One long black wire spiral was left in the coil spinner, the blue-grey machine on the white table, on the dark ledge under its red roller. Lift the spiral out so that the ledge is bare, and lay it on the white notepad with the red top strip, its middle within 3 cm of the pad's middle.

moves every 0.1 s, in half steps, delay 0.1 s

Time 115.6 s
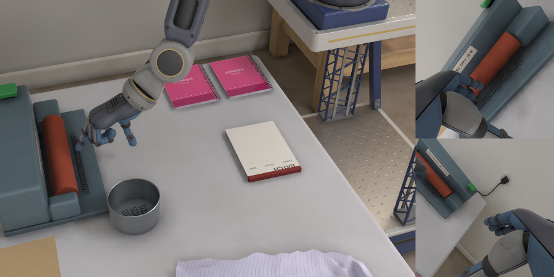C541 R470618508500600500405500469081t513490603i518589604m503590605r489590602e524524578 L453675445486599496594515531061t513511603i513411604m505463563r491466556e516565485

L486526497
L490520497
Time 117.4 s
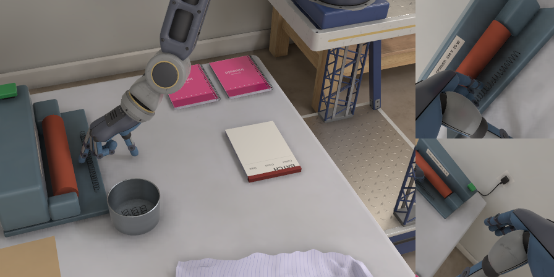C541 R470618508500600500405500469081t513490603i518589604m503590605r489590602e524524578 L454681446491600497595509531061t513511603i513411604m505463563r491466556e516569483

L498482502
L502474502t500495501i500505501
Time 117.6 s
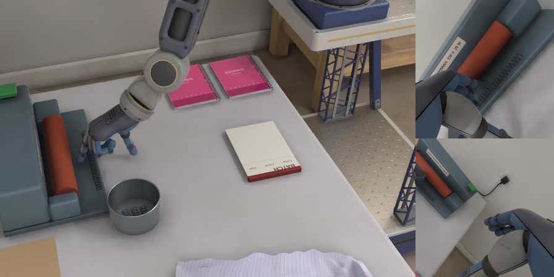C541 R470618508500600500405500469081t513490603i518589604m503590605r489590602e524524578 L454679446491600497595509531061t513511603i513411604m505463563r491466556e516568483

L502480500t500488501i500511501
L500492500t500486501i500515501
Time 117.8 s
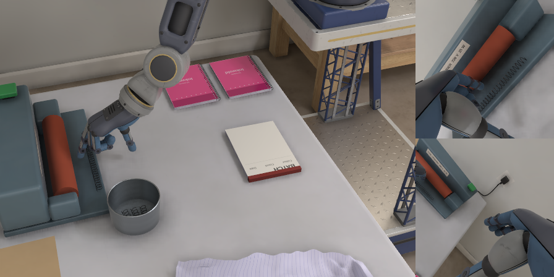C541 R470618508500600500405500469081t513490603i518589604m503590605r489590602e524524578 L454677445491600497595510531056t513508604i513415605m505463563r491466556e517566483

L496498500t500488500i500513500
L494496499500500498500t500488500i500513500
